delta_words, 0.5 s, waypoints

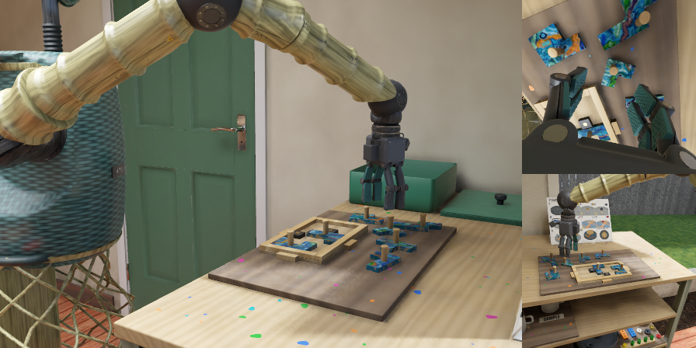R 281 275 1147, -1 100 0, 40 0 -92, 72. Base. Camera 370, 0 18 98, 100 1 0

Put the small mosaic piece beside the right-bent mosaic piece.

R right 22 down 4 away 9 ccw 8 B500500500
